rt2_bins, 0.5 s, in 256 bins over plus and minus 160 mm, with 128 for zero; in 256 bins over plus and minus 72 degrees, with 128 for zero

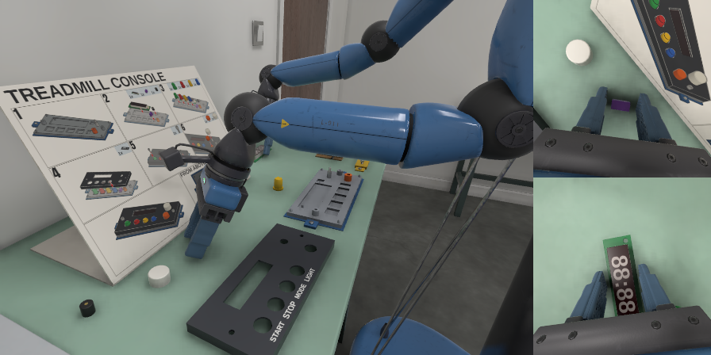R 610 -131 18, -1 44 -90, 100 3 0, 46. L 504 332 17, 33 27 -91, 64 -77 0, 42. Base. Camera 223 675 328, 37 -83 -41, -91 -41 2

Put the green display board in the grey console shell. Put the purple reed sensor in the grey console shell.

0 128 128 128 128 128 128 191 128 128 128 128 128 128 207 128 128 128
